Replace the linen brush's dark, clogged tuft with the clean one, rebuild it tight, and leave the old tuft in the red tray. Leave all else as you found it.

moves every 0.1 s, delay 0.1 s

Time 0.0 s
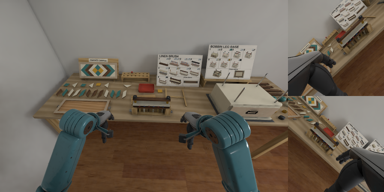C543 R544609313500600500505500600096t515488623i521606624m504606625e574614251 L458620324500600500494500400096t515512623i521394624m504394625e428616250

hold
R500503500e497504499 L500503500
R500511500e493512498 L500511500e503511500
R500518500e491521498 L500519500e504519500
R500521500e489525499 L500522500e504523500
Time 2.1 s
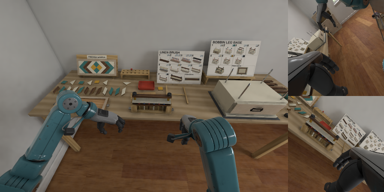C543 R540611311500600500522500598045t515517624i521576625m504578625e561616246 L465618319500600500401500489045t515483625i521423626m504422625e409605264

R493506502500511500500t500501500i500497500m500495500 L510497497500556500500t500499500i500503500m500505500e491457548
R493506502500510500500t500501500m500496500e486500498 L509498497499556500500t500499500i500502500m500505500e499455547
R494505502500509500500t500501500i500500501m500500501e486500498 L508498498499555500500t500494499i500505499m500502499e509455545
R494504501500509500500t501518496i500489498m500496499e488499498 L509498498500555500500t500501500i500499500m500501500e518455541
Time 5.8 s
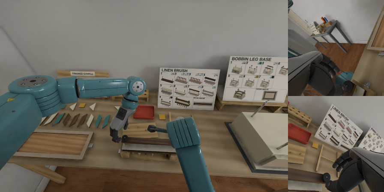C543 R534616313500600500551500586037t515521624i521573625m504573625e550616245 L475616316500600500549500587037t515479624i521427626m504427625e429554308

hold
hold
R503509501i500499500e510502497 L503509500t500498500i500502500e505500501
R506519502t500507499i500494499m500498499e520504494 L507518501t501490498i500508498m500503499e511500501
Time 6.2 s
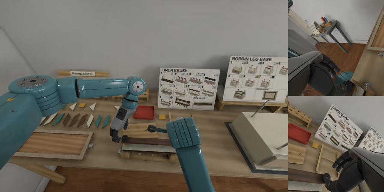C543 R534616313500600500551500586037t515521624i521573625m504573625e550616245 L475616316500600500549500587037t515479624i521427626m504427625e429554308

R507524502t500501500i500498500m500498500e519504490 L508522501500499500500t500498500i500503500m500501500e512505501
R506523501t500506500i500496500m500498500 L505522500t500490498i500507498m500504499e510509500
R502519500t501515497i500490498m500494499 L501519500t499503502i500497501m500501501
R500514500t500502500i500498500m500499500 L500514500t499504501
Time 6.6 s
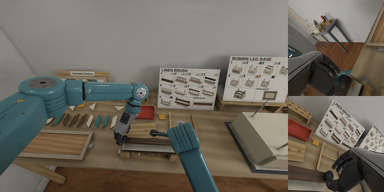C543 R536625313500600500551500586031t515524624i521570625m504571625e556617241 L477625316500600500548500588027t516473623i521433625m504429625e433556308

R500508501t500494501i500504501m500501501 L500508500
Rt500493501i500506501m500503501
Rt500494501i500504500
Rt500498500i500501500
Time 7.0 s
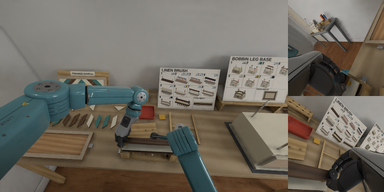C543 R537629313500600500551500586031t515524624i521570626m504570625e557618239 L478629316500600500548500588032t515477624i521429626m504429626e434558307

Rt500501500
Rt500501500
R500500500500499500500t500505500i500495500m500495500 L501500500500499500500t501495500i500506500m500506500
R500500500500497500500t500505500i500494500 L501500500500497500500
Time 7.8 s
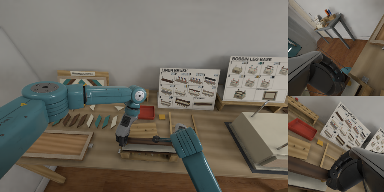C543 R537629314500600500538500593023t516526625i521565626m504564625e560618238 L478629316500600500535500594022t515472624i521433626m504436625e433559307

R501500500500445500500t500513497i499493498m500498499 L500501500500445499500t502488497i499512498m500503499
R500499500500441501500t500514496i499490497m500497499 L500500500500441499500t503482494i499515496m500505498e453504487
R500499500500440501500t500515496i500488497m500497499 L500500500500441499500t504484495i499512496
R500499500500440501500i500487496 L500500500500441499500t505483495i499512496e450499480
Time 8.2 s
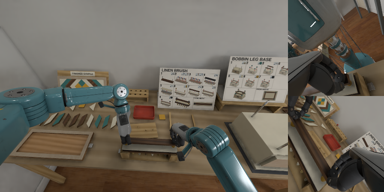C543 R537629313501600500461500592020t516529624i521566625m504563624e581615239 L478629316499600501458499591019t513471624i522436626m504438625e418561304

R500499500499442501500t500516496i500486496m500496499 L500500500500442499500
R500499500499444501500 L499500500500444499500
R500499500500448501500t501516495i499486496e509481534 L499500500500448499500e467490480
R501499500500455501500 L500500500500456500500
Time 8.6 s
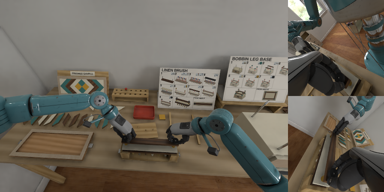C543 R537629313500600500406500533019t515529624i522565626m504563624e598604251 L478629316499600500404499529019t514471624i522436625m504439624e399560294

R501499500499461500500 L500500499500462500500
R501499500500464500500 L500500499500464499500e487503488
R500499500500464500500t501513496i500487496 L500500499500463499500
R500500500500463500500t501510497i500489496m500497499 L501500499500463499500
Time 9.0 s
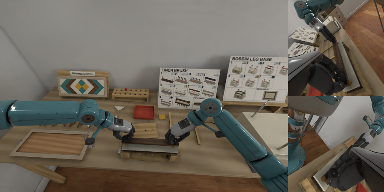C543 R537629313500600500403500476019t515530624i521565626m504563624e596599264 L477629316499600500404499473019t514471624i522436625m504439624e391557289

R500500500500462500500i500489497e489482530 L501500500500462500500
R500499500500457500500e494469537 L501500500500456500500
R500499500500450499500e493458543 L502500500501448500500t506483495
R501499500500444500500t501513497i499489497e486453543 L502500501501443499500
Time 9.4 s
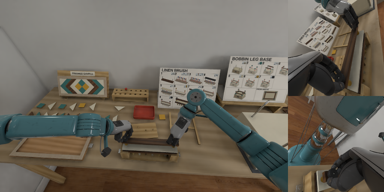C543 R536629313500600500435500424020t515528624i522565626m504562624e592590277 L477629316500600499436499423019t513472624i522436625m504439624e390566285

R501499500500442500500t501515496i499488496e479451539 L502500501501441499500
R501499500500441500500t501517495i499487496m501497499e474451534 L502499500500440500500
R501499500500442500500e472451529 L502499499500440501500
R502500500500459500500t502517495e480464518 L503499499500457501500
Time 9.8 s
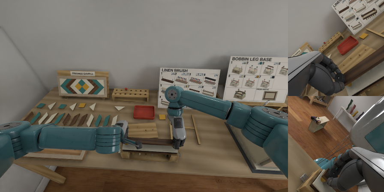C543 R536629313500600500514500401019t515529624i521564626m504562624e584570294 L477629316501600499516499401019t513472624i521436625m504439624e405580289

R502500500500482500500 L503500499500481501500t507482495
R501500500500496500500
R501500500
L501500500500500500500
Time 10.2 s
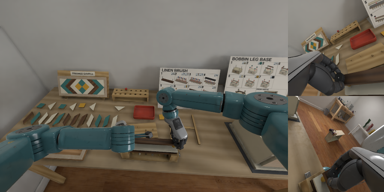C543 R537629314500600500540500408019t515528624i521564626m505562624e579561298 L477629316501600500543500410019t514471624i521435626m504438624e416586290

hold
L501500500
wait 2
L501500500500500500500
hold
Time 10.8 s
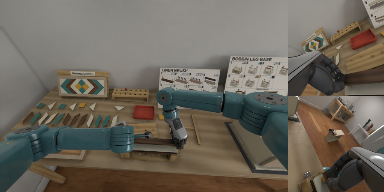C543 R537629314500600500540500408019t514528624i521564625m505562624e579561298 L477629316501600501543500410019t514471624i521435626m504439624e415587290

hold
hold
R501500499500504500500t502511497i500492498m500498499 L502500500499504502500t504490497i499508497m500502499
R501500499500509500500t500502500i500499500m500499500 L503500500499509502500t501498500i500501500m500501500
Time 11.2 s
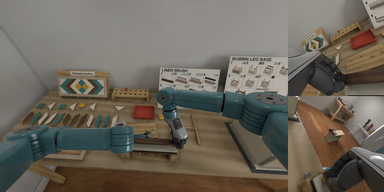C543 R537629314500600500539500408019t514528624i521564626m505562624e579561298 L477629316502600501543500410019t515471624i521435626m504439624e415587290

R501499499500514500500t500499500i500501500m500501500 L503499500499514502500t500501500i500499500m500499500
R501498500500520500500t500499500i500502500m500502500 L502498500500520501500t500501500i500499500m500498500
R501498500500535500500t501499500i500502500m500502500 L502498500500535500500t500502500i500499500m500498500
R501499500500550500500t501498500i500503500m500502500e532503487 L501499500499550501500t500502500i500498500m500498500e455469493
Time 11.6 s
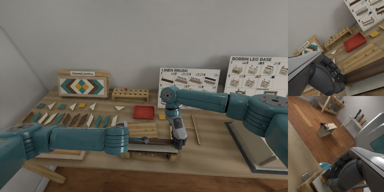C543 R537628313500600500515500401024t513526624i521566626m505565625e581562297 L478628316500600501519501402023t514473624i521434626m504436625e411584290

R500499500500557500500t501497500i500503500m500503500 L500499500499558501500t500503500i500496500m500497500
R500500500500558500500t500498500 L499500500499558501500
R500500500500555501500i500502500e543502474 L499500499499555500500m500498500e471466492
R500500500500551501500m500502500 L499500499499552500500m500498500
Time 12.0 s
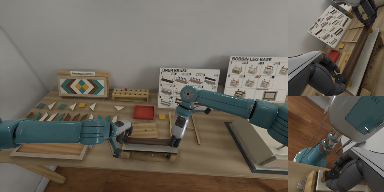C543 R537628313501600500438500421030t514524624i521569626m505568625e596564290 L478628316499600500441499419030t514476624i521430626m504433625e393571286

R500500500500546501500t501500500 L499500500499546499500t501500500m500498500e494466507
R500500499500540501500 L499500501499540499500i500501500
R500500499500536501500 L499500502499537500500m501499500
R500500500500536500500 L499500502500536500500
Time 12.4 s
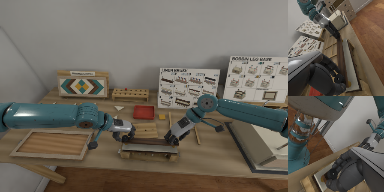C543 R537628313500600500403500474031t515523624i521570626m505569625e611563280 L478628315500600500404500471031t515477624i521430626m504431625e390557288

R500500500501537500500e517491484 L500499502500536500500m500499500
R500500499501537500500 L501499500500537500500e515516508
R500499499500537501500e511503484 L501500499499539500500
R499500499499539501500 L500501499499540500500
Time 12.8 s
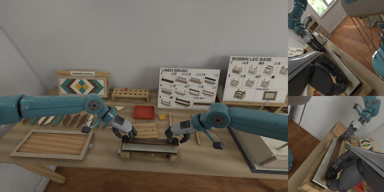C543 R537628313501600500404501528031t515523624i521570626m505569625e618560273 L478628316500600500403500524031t515477624i521430626m504430625e395557292

R500500500500540500500 L500500500500540500500
R500500501501543500500 L500500500500542500500
R500500501501549500500 L500500500500548501500
R500500501501554500500 L501500500501554501500e547498520
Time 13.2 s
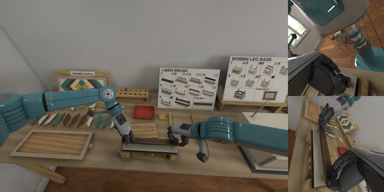C543 R537628313501600499437501578031t515523624i521570626m505569625e620567268 L478628316501600500435501576031t515477624i521430626m504430625e406561298

R500500502501557500500 L501501501501557501500
R500501501501559500500e458536520 L500502501500558501500e548491515
R499502500500560500500 L499502500500559501500
R500502500500552499500 L499501501501552501500
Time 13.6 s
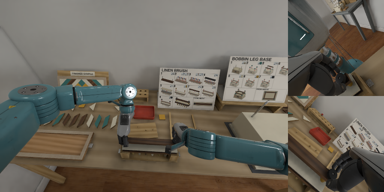C543 R537628313499600500516500599031t515523624i521570626m505569625e608581272 L478628316501600499512501599031t515477624i521430626m504430625e425560306

R500501499500530498500 L500501501501530501500e519494503
L500500501501510501500
hold
R499501500499500499500 L500501500
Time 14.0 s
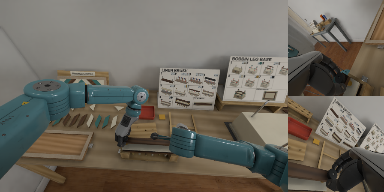C543 R537628313500600501551500586031t515523624i521570626m505569625e595590276 L478628316500600500548500588031t515477624i521430626m504430625e434558307

hold
R500500500500500500500
Rt500504500i500495500m500497500 Lt500496500i500505499m500503500
R500501500500498500500t500505500i500494500m500496500 L500500500500498500500t500495500i500506499m500504500
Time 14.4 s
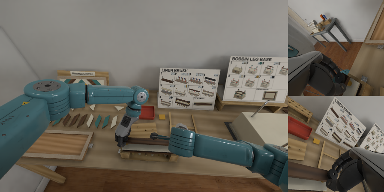C543 R537629313500600500551500586031t515524624i521570626m505569625e595590276 L478629316500600500548500588031t515476624i521431626m504430625e435558307

R500501500500494500500t500505500i500493499m500496500 L500500500500494500500i500505500m500504500
R500500500500489500500t500499500m500496500 L500500500500489500500t500501500i500499500m500504500
R500500500500480500500t500502499m499500500e520487497 L500500500500480500500m500504500
R500500500500463500500t500510497i499493498m500499499 L500500500500463500500t501494499i499504499m501500500
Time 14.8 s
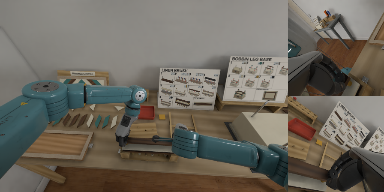C543 R537629313500600500535499594024t515526625i521565626m504564625e599587275 L478629316500600500532500595025t515474624i521433625m504436625e432558307

R500500500499448500500t501517495i499490497m500497498 L500500500500448500500t501487497i499509498m500501499e464503493
R501500499499442500500t501519494i499487496m500496498 L499500500500442499500t501485497i500510498m500502499
R501500499500442501500t501518495m500497499 L499500500500442499500t502485496i500510497m500503499
R501500499500445501500e526464491 L500500500500446499500t503484495i499512497e453501482
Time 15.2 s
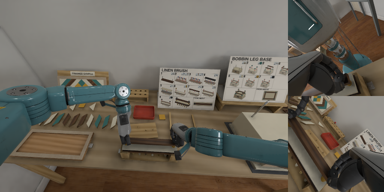C543 R537629313501600500467501595020t516529624i521565625m504563624e613577270 L478629316500600500464500593020t514471624i521435625m504437624e420560304

R500500499499449501500t501516496 L500500499500449500500t504484495i499512496m500503499
R500500500499455501500e505461513 L500500499500455499500
R500500500499461501500e497458521 L500500499500461499500
R501500501500465500500 L500500500500464499500t504485496i499510497m500501499
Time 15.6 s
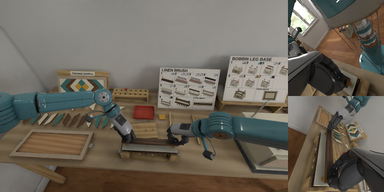C543 R537629313500600500414500550020t515529624i521565625m504564624e620562270 L478629316499600500412499547019t514471624i522436625m504438624e402559297

R501500501500465500500 L500500500500465500500
R501500500500464500500e488497514 L500500500500465500500t504486496i499509497e484489490
R501500500500464500500 L500501499500464500500t505484496i499511497
R500500500499464500500 L500500499500464499500t505483495e488502489
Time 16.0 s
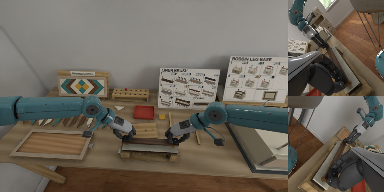C543 R537629313500600500400500501020t515529624i521565626m504564624e616554277 L477629316499600500400499497020t514471624i521435625m504437624e393556292

R500500500499463500500 L501500499500464499500m500502500
R500500500500462500500 L501500499500463500500
R500500500500462500500e474503521 L501500500500461500500
R500500500500455500500 L502501500500454500500
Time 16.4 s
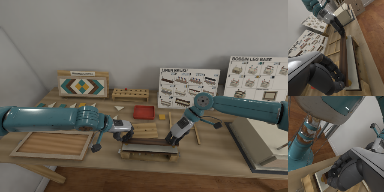C543 R537629313500600500414500449020t515529624i521565626m504564624e608558284 L477629316499600500415499447019t514471624i521435625m504437624e389560287

R500500500500446500500t501513496i500487496e459500526 L502500500501446499500
R500500500500442500500t500511497i500489497m500498499 L502500501501441499500
R501500499501441499500t501513496i500488496m500497499e455496521 L502500501501439499500e545536513
R501500500501440499500t501516495i499487496 L502500500500439500500
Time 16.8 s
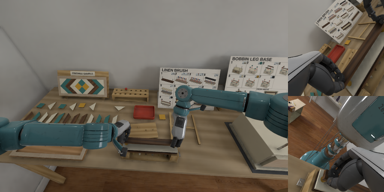C543 R537628313499600499474499403020t515528624i522564626m504563624e592558294 L477628316501600499477500403019t514471624i521436625m504437624e396573287

R501500500501443499500t502517495 L502499500500442501500
R501500500500463499500e479494507 L502499500500462501500
R501500500500485499500 L502500500500484501500
hold
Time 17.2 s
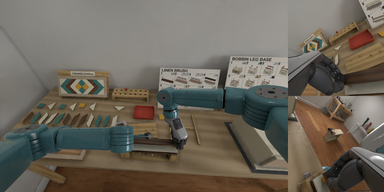C543 R537629314500600500540499408020t515528624i521564625m504563624e577556300 L478629316501600500543500410019t513471624i521435625m504437625e415586290

hold
L501500500500500500500t507484495i500512496
hold
hold
